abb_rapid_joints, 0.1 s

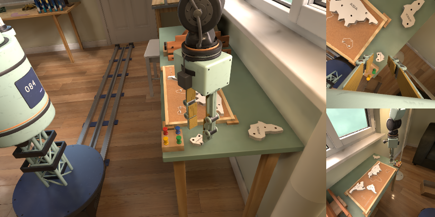R joints 18 53 107 1 20 -50, 741 -233 64, 0 0 -100, 52 -85 0, 58. Torso joints 168. Camera 660 -680 504, -4 78 -62, 99 -3 -10
MoveAbsJ [18.2,53.2,107.1,0.5,19.7,-50.0], vmax, fine, tool0;
g_MoveTo 58.2;
Set_torso [168.3];

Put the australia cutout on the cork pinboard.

MoveAbsJ [18.2,53.7,106.9,0.4,19.5,-49.8], vmax, fine, tool0;
